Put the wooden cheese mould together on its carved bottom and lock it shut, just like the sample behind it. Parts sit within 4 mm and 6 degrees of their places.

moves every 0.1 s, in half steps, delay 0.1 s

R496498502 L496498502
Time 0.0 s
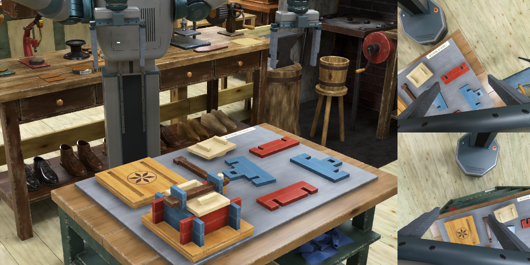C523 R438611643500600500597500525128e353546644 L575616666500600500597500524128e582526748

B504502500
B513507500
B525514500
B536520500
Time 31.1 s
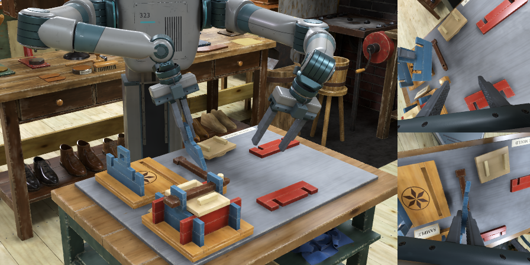C523 R492651599528596496592474531012e389574608 L547651586461590520590533528077e584589657

R370508484512442530500e466494506 L517542447452598479500
R399516487508464518500e465508505 L517542447459598476503
R433526491e477510503 L516544449462600473500
R463528497501492505500e488518500 L517548447468598472500
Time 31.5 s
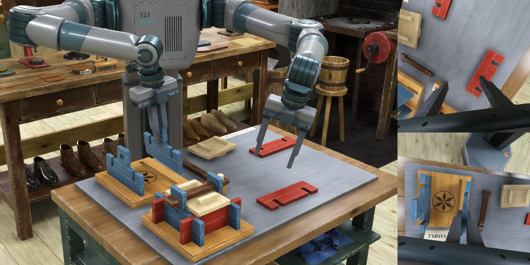C523 R470653596509599509579487560012e382573609 L550659576481598510591522465084e579589654

L517556443472598472500
L517560447479580476500
L512564460487552483500
L508554479
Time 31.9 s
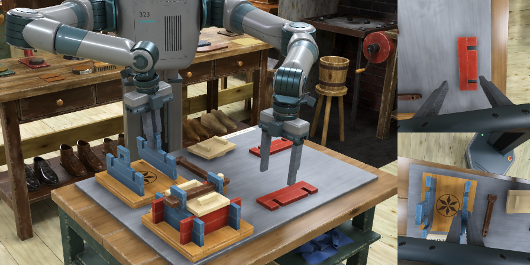C523 R467656595507599510578488562012e380575609 L552668567497600502565503424084e573591650

L503534490496510495500
hold
hold
L498500503500500500500
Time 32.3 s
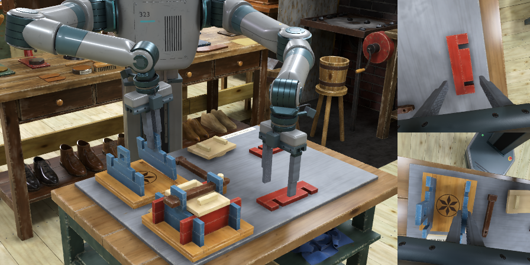C523 R467656595507599510578488562012e380575609 L553673565500600500560500420084e570594649

L498498503
hold
hold
hold
R501498503
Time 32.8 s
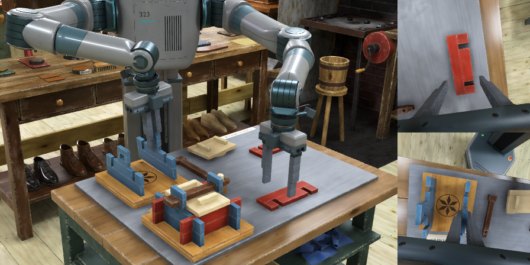C523 R467656595507599510578488562012e380575609 L553673565500600500560500420084e570594649

R503498502 L501496503
hold
hold
hold
L500498504
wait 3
R499502502 L501502503
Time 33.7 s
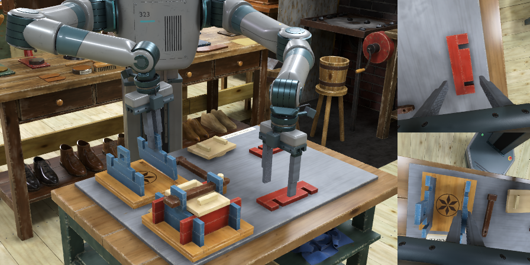C523 R468656595507599510578488562012e381575609 L553673565500600500560500420084e570594649

R499506502 L500508504
R499510502 L500512504
R501510503 L500514504
R499510502 L501512505
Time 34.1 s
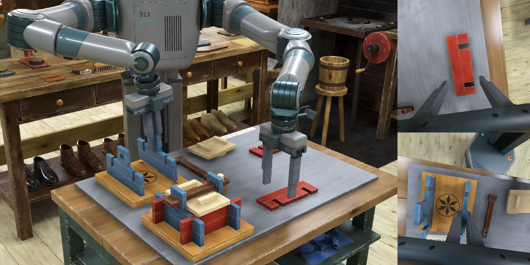C523 R467658595507599510578488562012e381575609 L553675565500600500560500420084e570595649

R498508499 L501512505
R498506496 L501512505
L500510504
R501502498498500503500 L500510504
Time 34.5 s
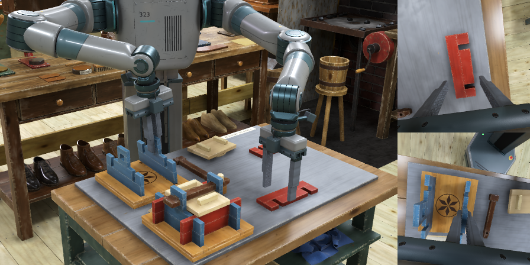C523 R467659595507599510578488562012e381576609 L553677566500600500560500420084e570596649

R503502502494500506500 L498510503
R504504505492500507500 L498512503
R506506506490500508500 L499514502
R504508505490500508500 L499514502
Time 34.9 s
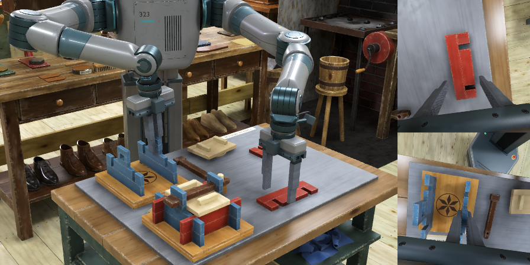C523 R468659595505600508578491562012e383576608 L553679566500600500560500420084e570598649

R503508506490500506500 L499514502
R502506508488500505500 L501512503
R502506508489500503500 L501510503
hold
